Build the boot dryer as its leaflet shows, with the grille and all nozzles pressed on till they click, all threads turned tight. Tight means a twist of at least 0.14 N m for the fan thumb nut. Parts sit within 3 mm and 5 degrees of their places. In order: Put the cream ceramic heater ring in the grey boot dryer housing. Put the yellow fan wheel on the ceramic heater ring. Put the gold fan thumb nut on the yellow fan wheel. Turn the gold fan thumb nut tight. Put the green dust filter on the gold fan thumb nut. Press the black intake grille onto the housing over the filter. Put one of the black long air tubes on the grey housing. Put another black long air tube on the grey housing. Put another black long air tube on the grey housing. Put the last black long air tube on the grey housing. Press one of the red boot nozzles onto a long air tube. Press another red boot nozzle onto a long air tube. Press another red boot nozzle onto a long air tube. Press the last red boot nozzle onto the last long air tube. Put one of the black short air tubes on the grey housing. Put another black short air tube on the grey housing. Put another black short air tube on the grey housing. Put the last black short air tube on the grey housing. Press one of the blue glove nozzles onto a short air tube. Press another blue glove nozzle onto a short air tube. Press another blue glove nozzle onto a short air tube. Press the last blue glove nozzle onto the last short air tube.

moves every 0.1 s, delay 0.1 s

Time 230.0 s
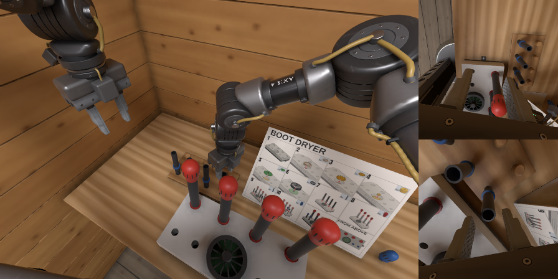C546 R513634338500600500578500562040e562531319 L447571330500600500561500579044e391492303

R499518501501500499500
R499525501
R499526501
R500519500
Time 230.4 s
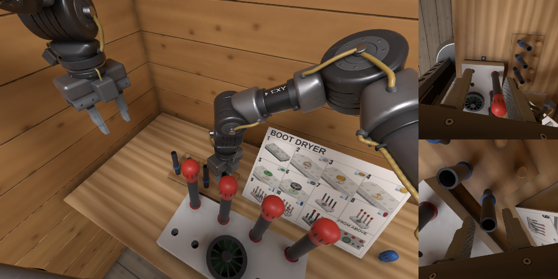C546 R513640338501600500578499562040e560535320 L447571330500600500561500579044e391492303

R501511499
hold
R500501499
hold
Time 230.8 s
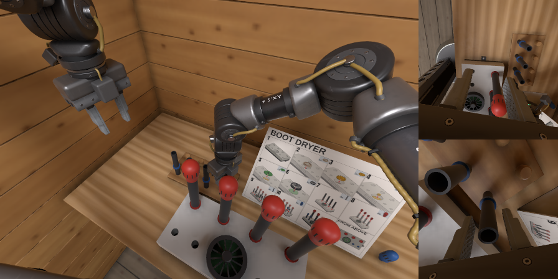C546 R513645338501600500578499562040e560540320 L447571330500600500561500579044e391492303

R500500500500500500460
R500500500
hold
hold
hold
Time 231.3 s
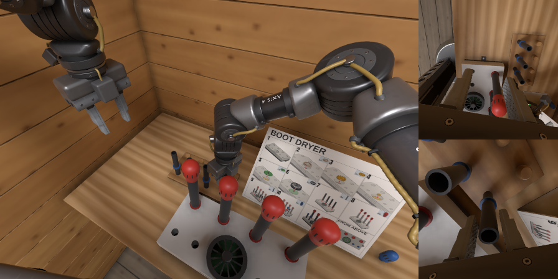C546 R513645338501600500578499562024e560540320 L447571330500600500561500579044e391492303

hold
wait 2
R500491500
R500482500
R502471500
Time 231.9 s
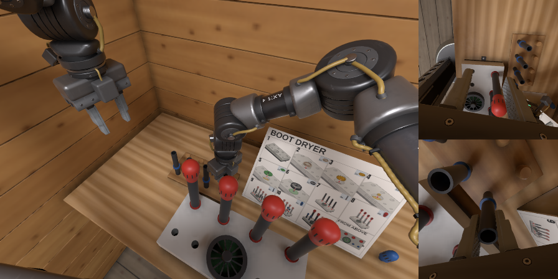C546 R513643338501600500578499562021e560539320 L447571330500600500561500579044e391492303

R507466497
R521467493500499499500
R537474488500498499500e533472492
R548485485500498499500
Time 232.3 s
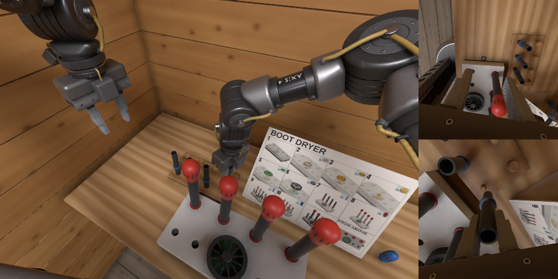C546 R519631336502600501578498563021e566529319 L447571330500600500561500579044e391492303

R553493483500498498500
R555500483
R553503483500499498500
R553505483500499498500
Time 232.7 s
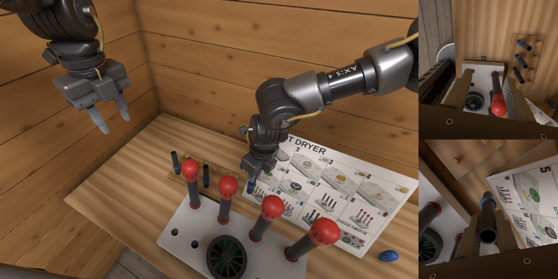C546 R539628329503600502576497565021e583523315 L447571330500600500561500579044e391492303

R552506483500498498500e542497486
R553507483500498498500e547504484
R553507483501498498500e550512482
R553507483e553519478
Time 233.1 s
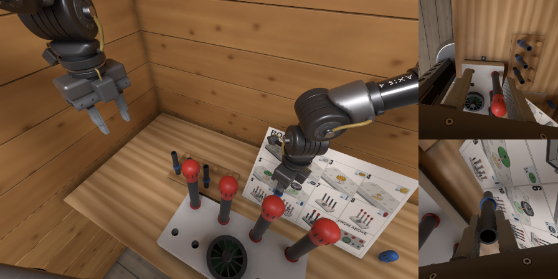C546 R561631322506600502574494567021e601523309 L447571330500600500561500579044e391492303

R553507483500499498500e553519474
R552507483500498498500
R550506484501498497500e544514469
R545505487e540517469
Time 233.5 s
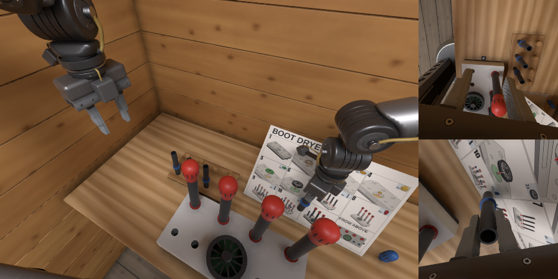C546 R582634315507600503573493568021e622530298 L447571330500600500561500579044e391492303

R539505488500499498500e534514471
R530504491e524507477
R522503494e514503484
R511501497501500499500
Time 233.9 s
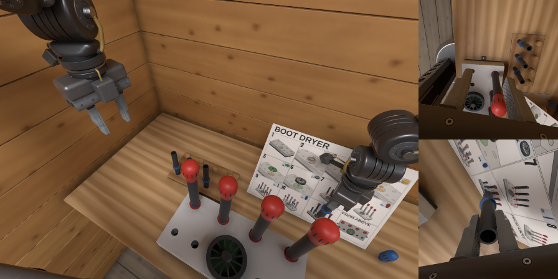C546 R596636311509600503572491569021e636536287 L447571330500600500561500579044e391492303

R504500499
hold
hold
hold
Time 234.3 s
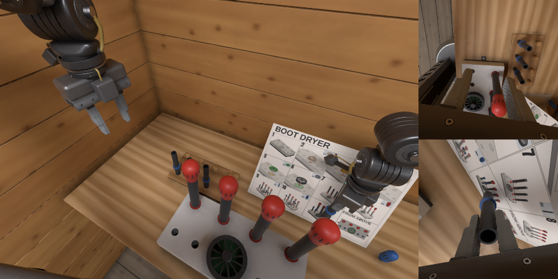C546 R598636310510599504571490569021e638536284 L447571330500600500561500579044e391492303

B496500498
B486500492
B471500483
B457501475
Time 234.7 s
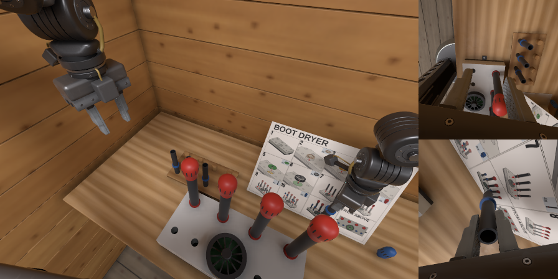C547 R598636309510599503571491569021e638536284 L447571330500600500561500579044e391491302

B446502468
R501497493 L501497492 B442502466
B440502467
B445502470
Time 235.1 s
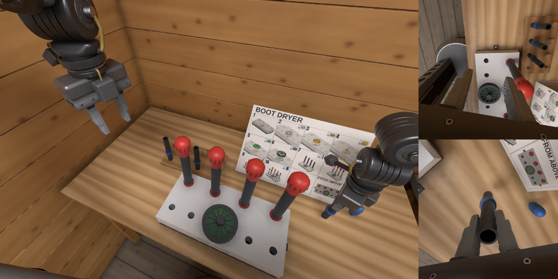C546 R598636310510599504571490569021e637536290 L447571331500600501561500579044e390492306

B453501474
B465501481
R499501503 L499500502 B481500490
hold
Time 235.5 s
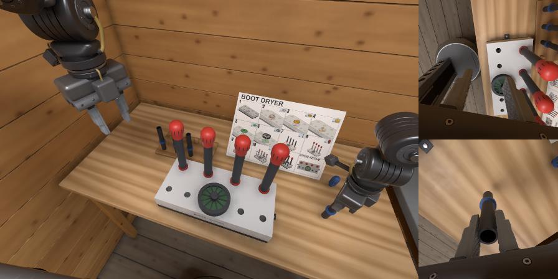C546 R599635310510599505571490569021e638536287 L447571331500600501561499579044e391492305

L500502506
hold
hold
hold
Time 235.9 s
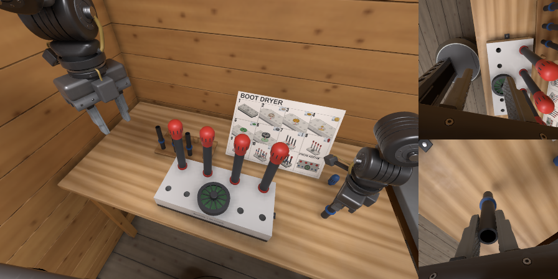C547 R598636310510599504571490569021e638536283 L447571330500600500561500579044e391491302

hold
hold
hold
hold
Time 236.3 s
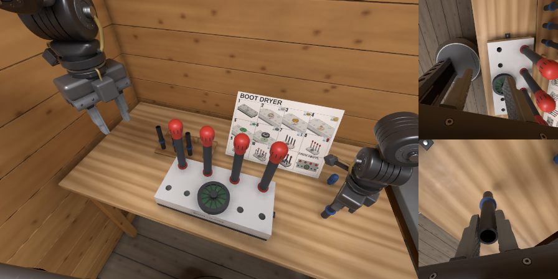C546 R598636310510599504571490569021e638536285 L447571330500600501561500579044e391492304

hold
R499492499
R498484499
R494475499500499499500
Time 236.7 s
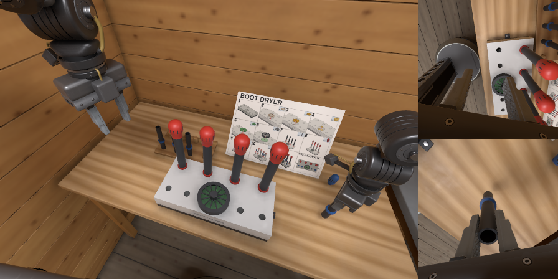C546 R598634310510599504571490569021e638535284 L447571330500600500561500579044e391492303

R488470499
R475469499500498499500
R464473498500498498500
R454483498501498498500e459477532
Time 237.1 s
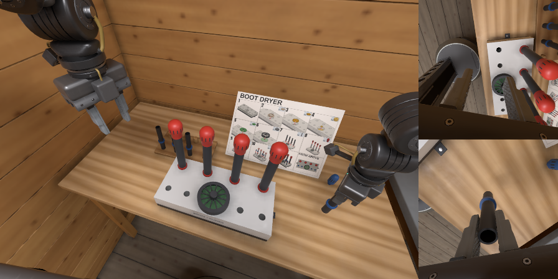C546 R591622310511599505570489571021e635527285 L447571330500600500561500579044e391492303

R448493498e450484537
R446501497500499499500e446492538
R447506497500498499500e444500537
R447508497501498499500e440502534
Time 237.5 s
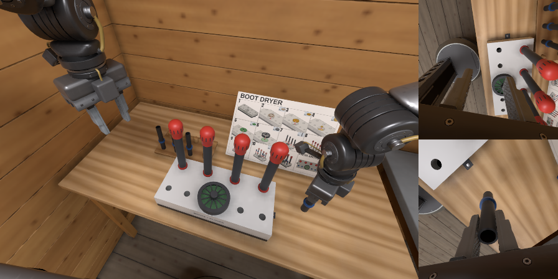C546 R571620309514599506568486572021e616520299 L447571330500600500561500579044e391491303

R448509497501498499500e440503529
R452509497
R458509498500499499500
R467511498
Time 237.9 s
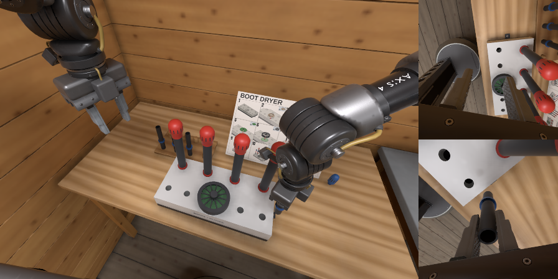C546 R551623308515599507566484573021e592522312 L447571330500600500561500579044e391491303

R477512499501499500500
R487512499
R496510500
R500507500
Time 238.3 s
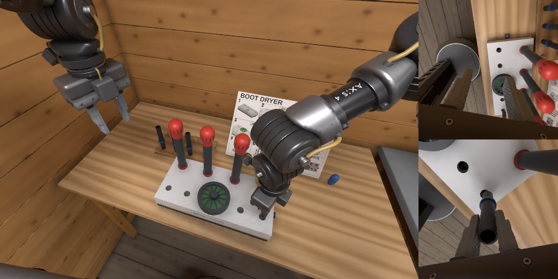C546 R542628308516598508566484574021e580526316 L447571330500600500561500579044e391491303

hold
hold
hold
R500502498500499499500
R500505497
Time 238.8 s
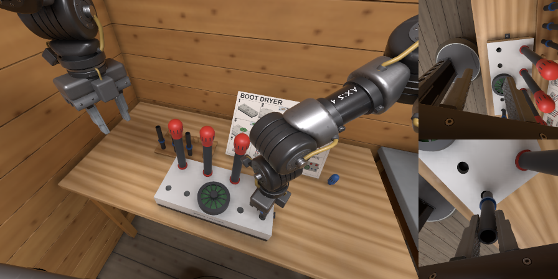C546 R542629308516598508566484574021e579528317 L447571330500600500561500579044e391491303

R500506498
R499504499
R497502498
R497501498499500501500
